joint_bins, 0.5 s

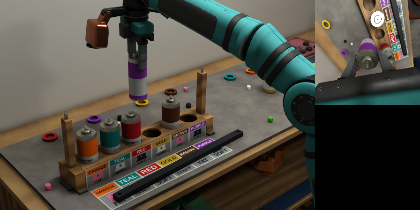R joints 8 13 63 0 104 -71, 753 -99 262, 1 1 -100, -89 46 0, 50. Base. Camera 29 897 738, 49 -75 -44, -84 -55 -1

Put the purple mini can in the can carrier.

156 109 150 128 125 77 94 128 128 128
